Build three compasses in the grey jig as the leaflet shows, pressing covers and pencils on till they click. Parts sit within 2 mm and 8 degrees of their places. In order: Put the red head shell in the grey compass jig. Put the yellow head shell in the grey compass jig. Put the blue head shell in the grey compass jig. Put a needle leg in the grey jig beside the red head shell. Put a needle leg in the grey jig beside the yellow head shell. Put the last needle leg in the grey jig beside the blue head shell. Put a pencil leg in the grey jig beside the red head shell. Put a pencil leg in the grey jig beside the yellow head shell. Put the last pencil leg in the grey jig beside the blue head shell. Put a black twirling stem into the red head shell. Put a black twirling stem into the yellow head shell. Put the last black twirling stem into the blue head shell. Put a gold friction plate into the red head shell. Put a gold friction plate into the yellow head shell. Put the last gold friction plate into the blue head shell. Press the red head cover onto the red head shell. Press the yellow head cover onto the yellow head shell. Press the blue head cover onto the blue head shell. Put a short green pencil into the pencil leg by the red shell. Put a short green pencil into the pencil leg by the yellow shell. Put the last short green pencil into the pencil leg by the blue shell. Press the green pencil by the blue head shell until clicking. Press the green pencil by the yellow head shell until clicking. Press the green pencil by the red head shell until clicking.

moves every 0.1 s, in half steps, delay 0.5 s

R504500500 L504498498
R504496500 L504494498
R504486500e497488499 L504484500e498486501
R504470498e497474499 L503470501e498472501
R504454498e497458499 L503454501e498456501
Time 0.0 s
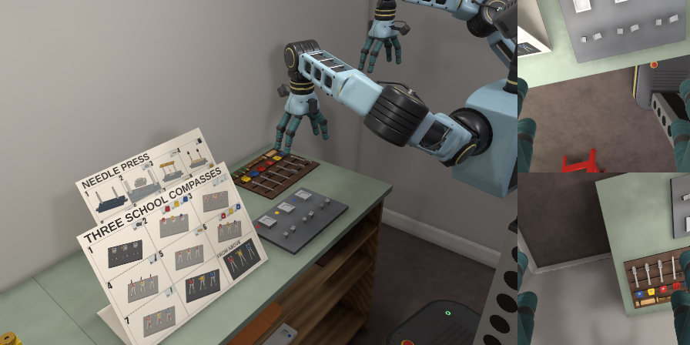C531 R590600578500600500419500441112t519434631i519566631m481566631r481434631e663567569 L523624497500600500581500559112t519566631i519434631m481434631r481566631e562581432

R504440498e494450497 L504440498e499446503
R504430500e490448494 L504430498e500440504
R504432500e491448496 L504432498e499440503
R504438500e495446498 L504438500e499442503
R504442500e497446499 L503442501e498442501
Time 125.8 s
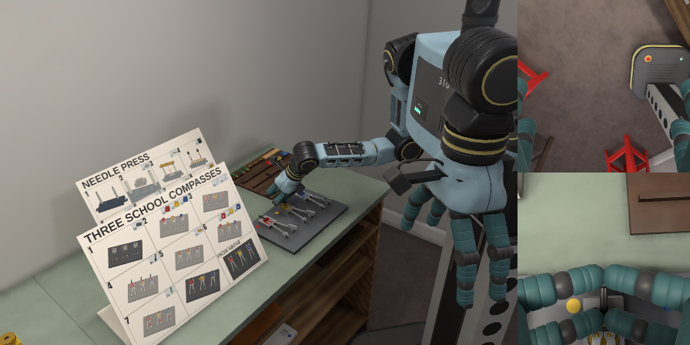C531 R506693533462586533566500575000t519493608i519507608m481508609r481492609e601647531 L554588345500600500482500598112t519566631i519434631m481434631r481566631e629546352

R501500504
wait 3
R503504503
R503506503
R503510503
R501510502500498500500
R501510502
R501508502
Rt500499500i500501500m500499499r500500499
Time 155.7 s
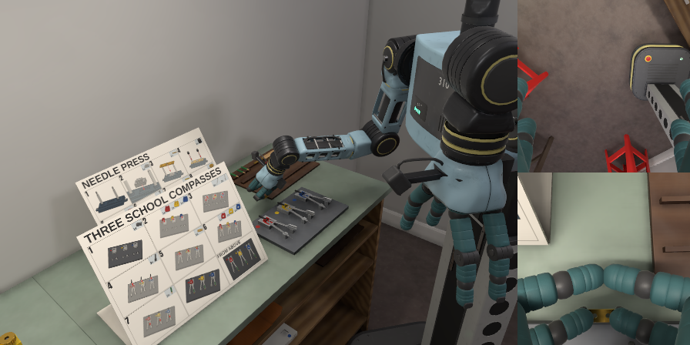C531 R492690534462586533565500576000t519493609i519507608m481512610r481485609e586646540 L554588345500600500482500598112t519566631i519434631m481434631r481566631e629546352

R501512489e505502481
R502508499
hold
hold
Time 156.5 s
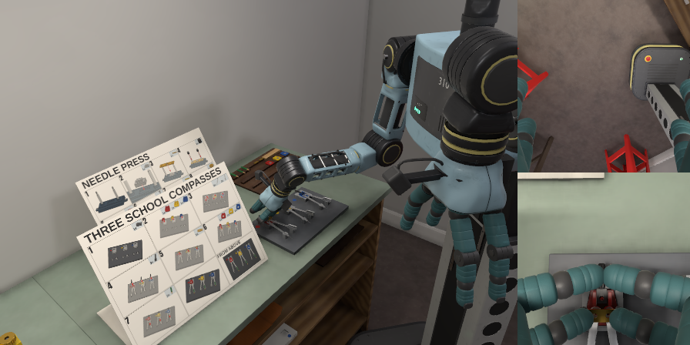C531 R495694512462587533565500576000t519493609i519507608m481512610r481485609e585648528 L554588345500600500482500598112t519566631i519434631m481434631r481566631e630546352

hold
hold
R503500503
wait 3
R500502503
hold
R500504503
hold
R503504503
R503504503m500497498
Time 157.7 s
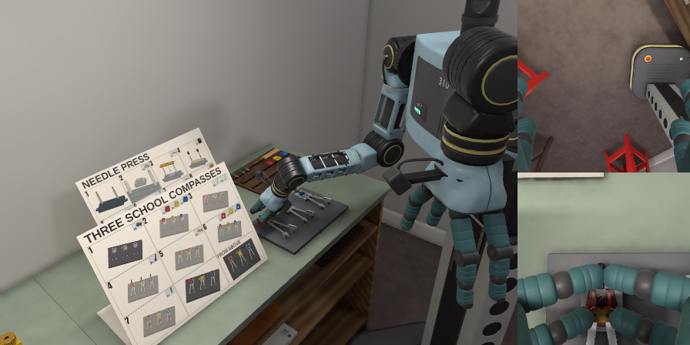C531 R495694512462587533565500576000t519493609i519507608m481512610r481485609e585648527 L554588345500600500482500598112t519566631i519434631m481434631r481566631e630546352

R501504502t500498500i500501500m500499499r500502499
Rt500493500i500506500m500502499r500500499
Rt500490501i500510501m500505500r500499500
R501500502m500505500r500498500
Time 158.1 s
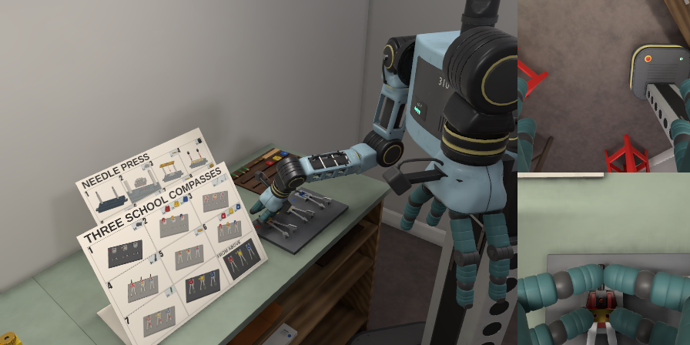C531 R495695513462587533565500576000t519493609i519507608m481512610r481485609e585648527 L554588345500600500482500598112t519566631i519434631m481434631r481566631e630546352

Rt500496500
hold
hold
hold
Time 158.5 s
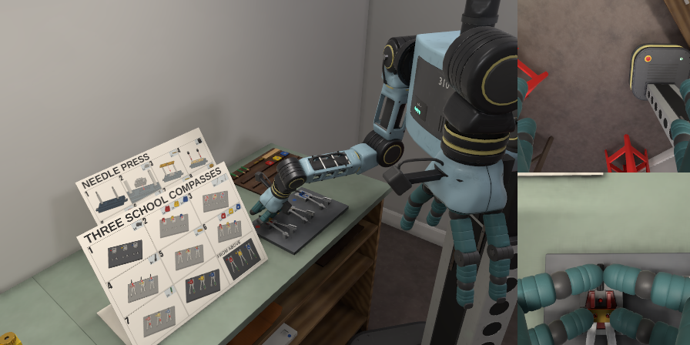C531 R495696513462587533565500576001t519491609i519508609m481512609r481485609e585648527 L555588345500600500482500598112t519566631i519434631m481434631r481566631e630546352

hold
R503484503
R500470510
R496466539
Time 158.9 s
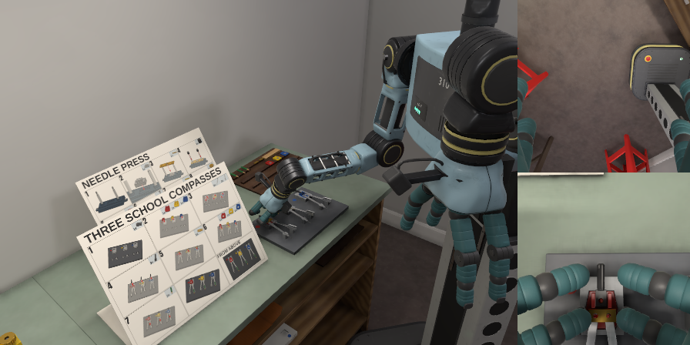C531 R495696513462587533565500576017t519483609i519517610m481517609r481483609e585648527 L554588345500600500482500598112t519566631i519434631m481434631r481566631e630546352

R491472577
R486484612500498500500e503496557
R484490632e504492569
R483496640e503488573
R483498643e502486568
R483498643e499484565
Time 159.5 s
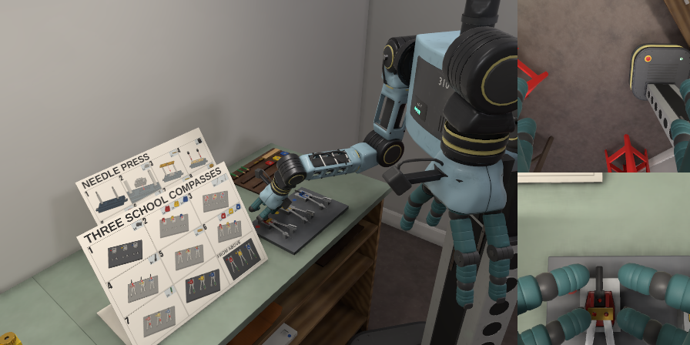C531 R495692514462587532565500576017t519483609i519517610m481517609r481483609e585648528 L554588345500600500482500598112t519566631i519434631m481434631r481566631e630546352

R483498643500498500500e498482564
R484498645e494480562
R482496646e491478559
R482496646501498502500e487474557
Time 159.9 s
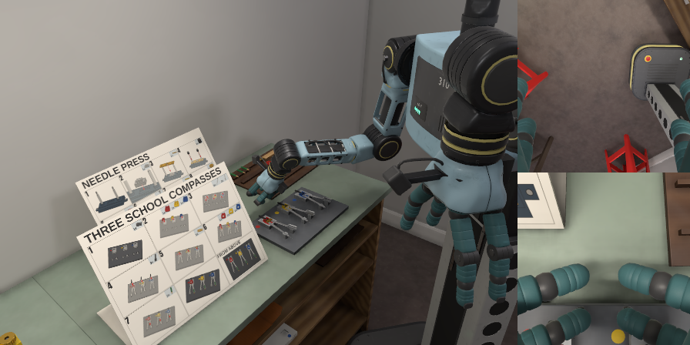C531 R492690533462587532565500576017t519483609i519517610m481517609r481483609e586647538 L554588345500600500482500598112t519566631i519434631m481434631r481566631e630546352

R482496646e483472555
R483498643e479470553
R483498643
R484500639500498500500
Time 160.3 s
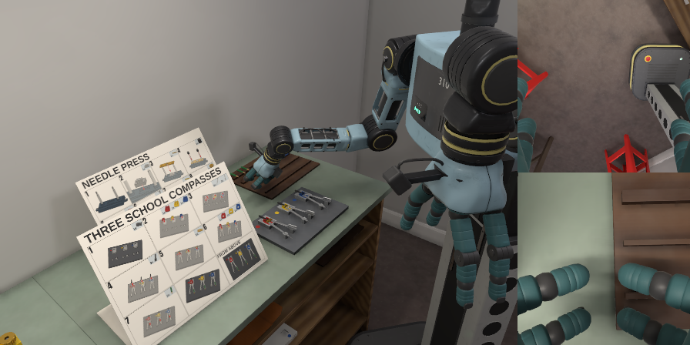C531 R489691555462587531564500577017t519483609i519517610m481517609r481483609e586644548 L554588345500600500482500598112t519566631i519434631m481434631r481566631e630546352

R485504636
R488510621
R490514601501500502500
R494518572
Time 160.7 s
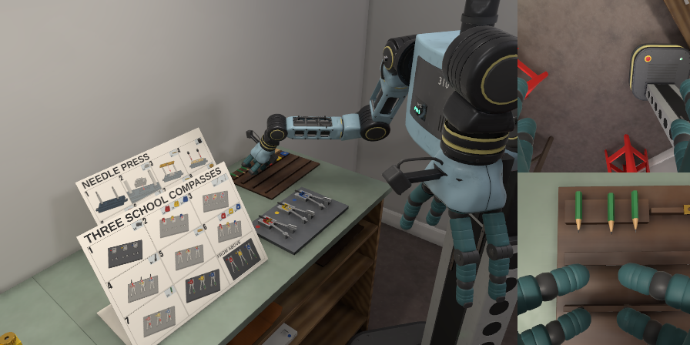C531 R486690579461587531563500577017t519483609i519517610m481517609r481483609e583640557 L554588345500600500482500598112t519566631i519434631m481434631r481566631e630546352

R498520548
R500516526
hold
hold
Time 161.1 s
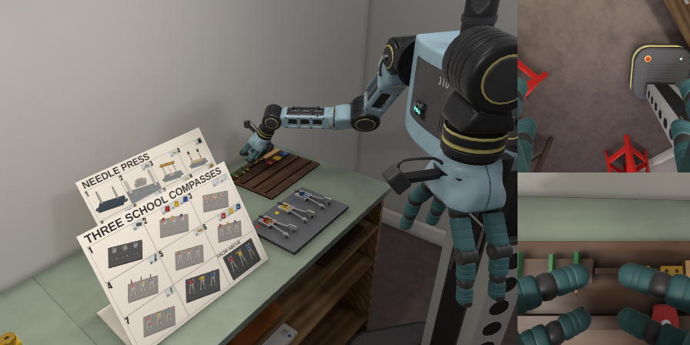C531 R483691600461587531562500578017t519483609i519517610m481517609r481483609e578635564 L554588345500600500482500598112t519566631i519434631m481434631r481566631e630546352

hold
hold
hold
hold
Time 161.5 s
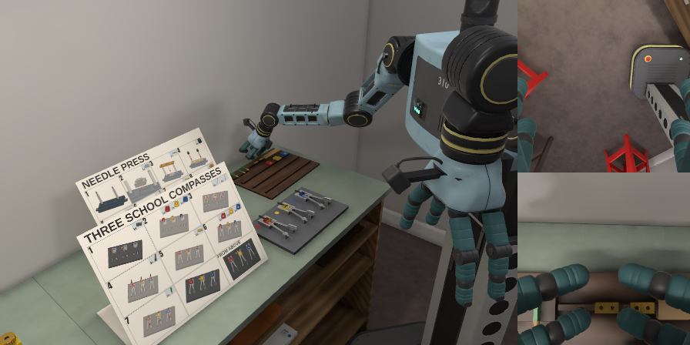C531 R482694610461587531562500578017t519483609i519517610m481517609r481483609e573632565 L554588345500600500482500598112t519566631i519434631m481434631r481566631e630546352

hold
R500500497
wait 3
R503498500
hold
R503500500
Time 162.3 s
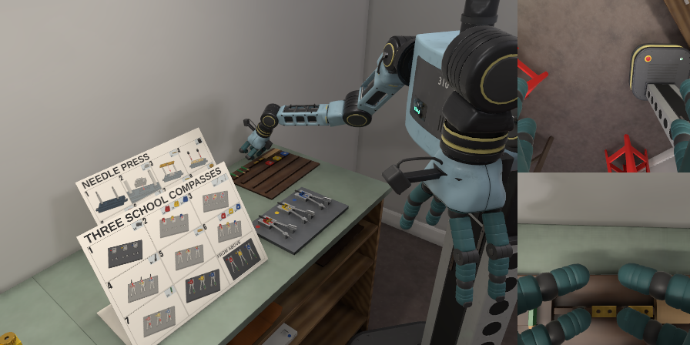C531 R482695611461587531563500578017t519483609i519517610m481517609r481483609e573632565 L554588345500600500482500598112t519566631i519434631m481434631r481566631e630546352

R503508500
R504518502
R504522502
R503522500
R503518500
R503514500500502500500
hold
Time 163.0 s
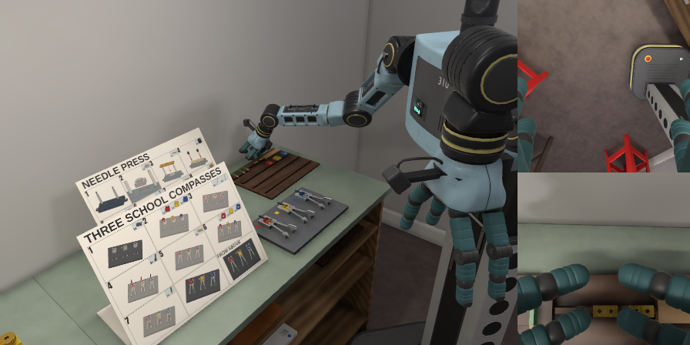C531 R482695610461587531563500578017t519483609i519517610m481517609r481483609e573632565 L554588345500600500482500598112t519566631i519434631m481434631r481566631e630546352

hold
hold
Rt500505500i500495500m500495500r500505500
hold
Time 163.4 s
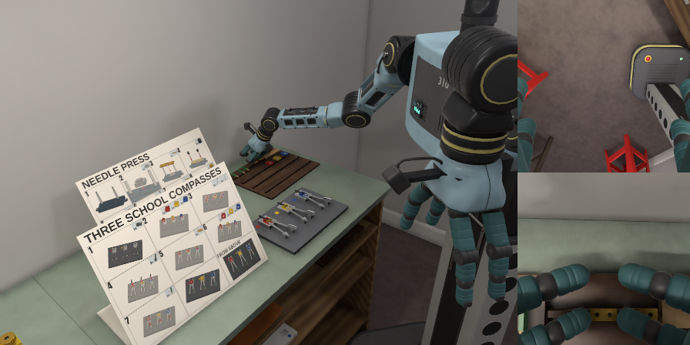C531 R482699611461587531562500578017t519483609i519517610m481517609r481483609e572632564 L554588345500600500482500598112t519566631i519434631m481434631r481566631e630546352

Rt500505500i500495499m500495500r500505500
Rt500505500i500495499m500495500r500505500
Rt500505500i500495500m500500499r500499500
Rt500505500i500495500m500500499r500500499
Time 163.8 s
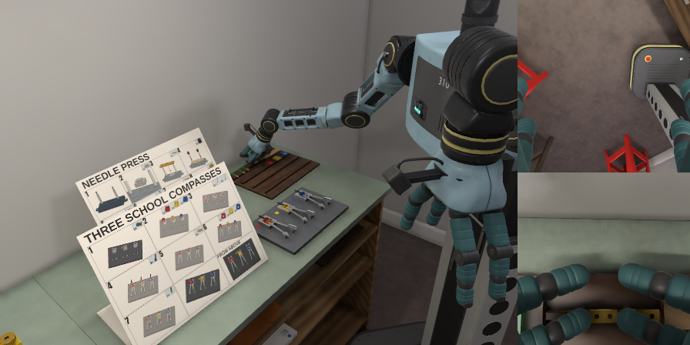C531 R482700611461587532563500578017t519483609i519517610m481517609r481483609e571632564 L554588345500600500482500598112t519566631i519434631m481434631r481566631e630546352

Rt500505500i500495500m500500499r500500499
Rt500500499i500499500m500499500r500501500
Rt500500499i500499498m500497499r500503499
R502496499i500499498
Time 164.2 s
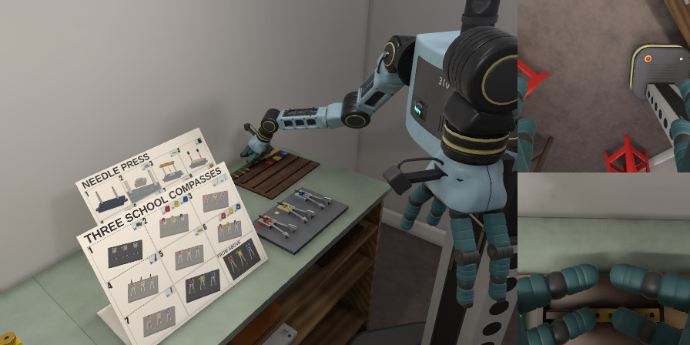C531 R482699611461587531563500578005t519490609i519511609m481514610r481486610e571632564 L555588345500600500482500598112t519566631i519434631m481434631r481566631e629546352

R502488499
R502478499
R503468497
R507466489e520498512
R509470482
